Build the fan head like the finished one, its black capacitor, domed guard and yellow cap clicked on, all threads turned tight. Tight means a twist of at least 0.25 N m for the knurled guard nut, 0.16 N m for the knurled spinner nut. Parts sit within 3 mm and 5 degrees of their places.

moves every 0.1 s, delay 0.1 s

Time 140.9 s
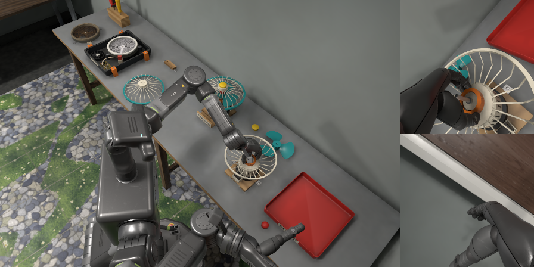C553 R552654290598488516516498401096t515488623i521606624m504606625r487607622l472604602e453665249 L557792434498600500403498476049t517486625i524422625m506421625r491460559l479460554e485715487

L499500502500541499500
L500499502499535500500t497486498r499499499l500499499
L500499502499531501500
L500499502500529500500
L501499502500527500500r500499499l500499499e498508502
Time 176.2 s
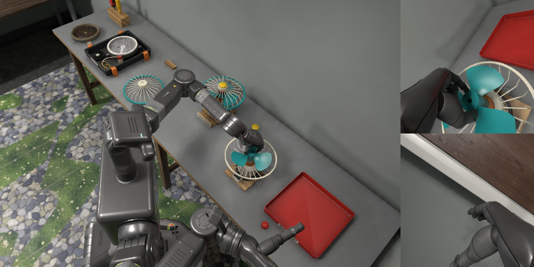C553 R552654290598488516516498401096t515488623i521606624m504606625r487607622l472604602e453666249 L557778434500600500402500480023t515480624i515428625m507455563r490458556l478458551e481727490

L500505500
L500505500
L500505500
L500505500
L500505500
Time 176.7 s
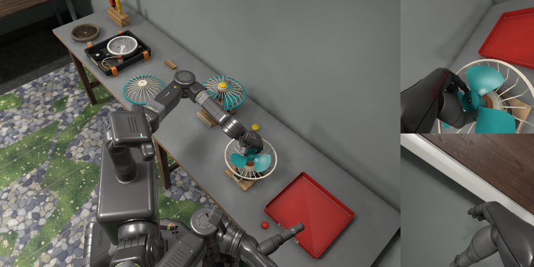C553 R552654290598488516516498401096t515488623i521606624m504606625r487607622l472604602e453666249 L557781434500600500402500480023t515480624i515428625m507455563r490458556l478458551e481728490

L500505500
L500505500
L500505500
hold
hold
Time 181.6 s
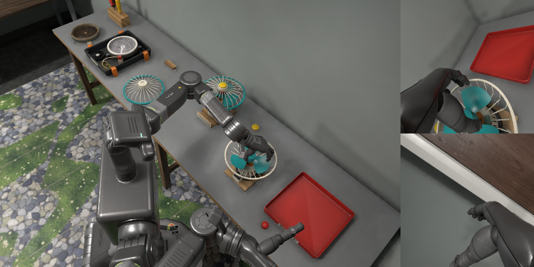C553 R552654290598488516516498401096t515488623i521606624m504606625r487607622l472604602e453666249 L561770415507600500400507501071t515494624i524411625m506406625r490459566l479461559e492724482

L510513450500516496500t500494500i500511500m500512500e525510476
L510518451500516497500t500496500i500505500m500512500e523513475
L509523455500516499500t500497500i500503500m500505500e521513474
L509528457500516501500i500501500m500505500e520512473
L509533460501515503500t500496500i500503500m500501500r500500499
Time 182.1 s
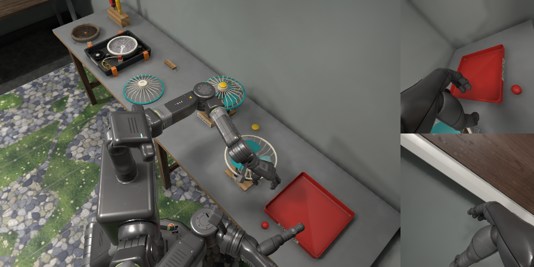C553 R552654290598488516516498401096t515488623i521606624m504606625r487607622l472604602e453666249 L567781386510599498406511533046t515483624i524423625m506421625r490459566l479461559e505730467

L508536462501515504500t500500501i500501500m500502500
L508538467502516505500t500495500i500503500m500503500
L507540471502516505500t500501500i500499500m500501500
L505535477501513504500
L503528483501510503500
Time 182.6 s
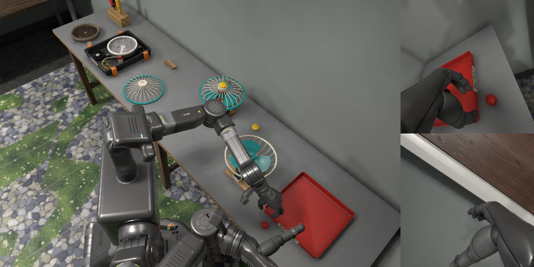C553 R552654290598488516516498401096t515488623i521606624m504606625r487607622l472604602e453666249 L570800369502600499417502556041t515481624i524425625m506424625r490459566l479461559e513739451

L502516492
hold
hold
hold
hold
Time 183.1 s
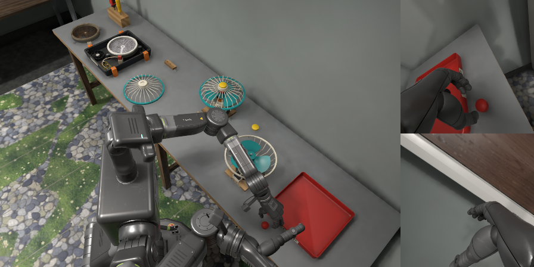C553 R552654290598488516516498401096t515488623i521606624m504606625r487607622l472604602e453666250 L571806366500600500421500562044t515483624i524424625m506424625r490459566l479461559e513741448

hold
hold
hold
L499499502
hold
hold
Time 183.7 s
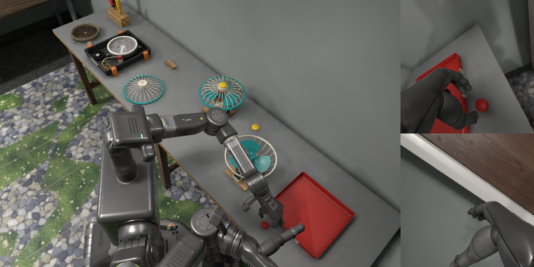C553 R552654290598488516516498401096t515488623i521606624m504606625r487607622l472604602e453666249 L571806366500600500421500562044t515483624i524424625m506424625r490459566l479461559e513741448

hold
L500512501e500504497
L500523501e499510495
L500527500e498513494
L500522501
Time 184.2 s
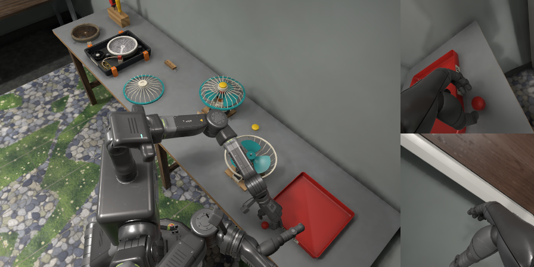C553 R552654290598488516516498401096t515488623i521606624m504606625r487607622l472604602e453665249 L571813366500600500421500562044t515483624i524424625m506424625r490459566l479461559e513744446

L499517501
L499512501
hold
L500501501
hold
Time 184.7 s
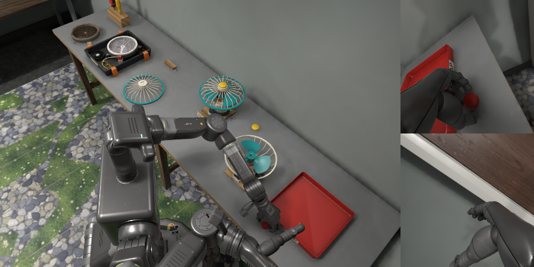C553 R552654290598488516516498401096t515488623i521606624m504606625r487607622l472604602e453665249 L571819366500600500421500561044t515483624i524424625m506424625r490459566l479461559e512747445

Lt500495500i500505500m500505500
hold
Lm500505500
Lt500496500i500505500m500505500
Lt500496500m500505500
Li500504500m500505500
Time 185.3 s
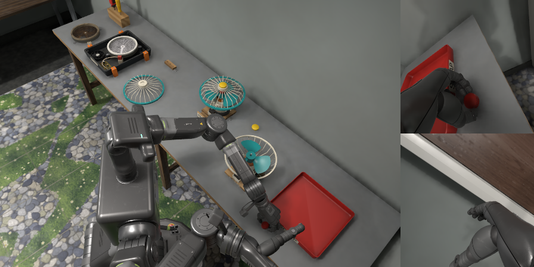C553 R552654290598488516516498401096t515488623i521606624m504606625r487607622l472604602e453665249 L571819366500600500421500561030t515477624i524431625m506431625r490459566l479461559e512748445

Lt500496500i500505500m500505500
Lt500501500m500501500
Lt500499500i500501500m500501500
Lt501492498i499502499m500503498l500500499
Lt501485496i499504498m500506497r500500497l500500497
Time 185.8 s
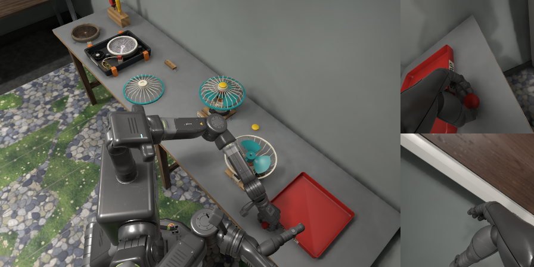C553 R552654290598488516516498401096t515488623i521606624m504606625r487607622l472604602e453665249 L571819366500600500421500561027t515476624i524434625m506434625r490459566l479461559e512747445

Lt501487497m500506498l501500497
Lt501488497i499506498r500500497
Li499506499r500500497l501499498
Lm499506498l500500498
Lr500500497l500500498
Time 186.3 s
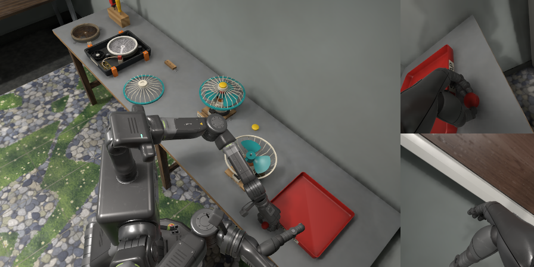C553 R552654290598488516516498401096t515488623i521606624m504606625r487607622l472604602e453665249 L571819366500600500421500561025t516474624i523433625m506434625r490460561l479460555e512748445

Lm500507498r500500497l500500498
L497491500
L492477500499498499500t500488498m500506498r499499497l500499498
L484465501499494498500
L473460505498490497500
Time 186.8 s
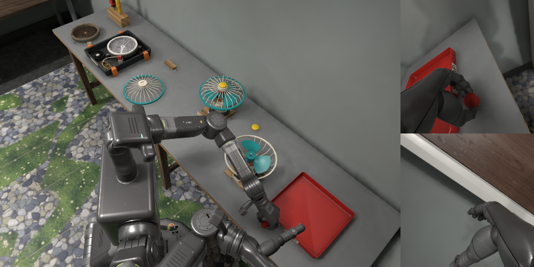C553 R552654290598488516516498401096t515488623i521606624m504606625r487607622l472604602e453665249 L568811366501600499419501558025t515474624i523433625m506435625r490459557l479460552e512745449

L468458510498488496500t500486496i499507498m500507497r500499499l500499499e492489526
L468457517497487495500t500485496i499508498m500508497e490487528
L471459524498487496500t501484496r500499499l500499499
L475460530498487497500r500499499
L479463536498487498500
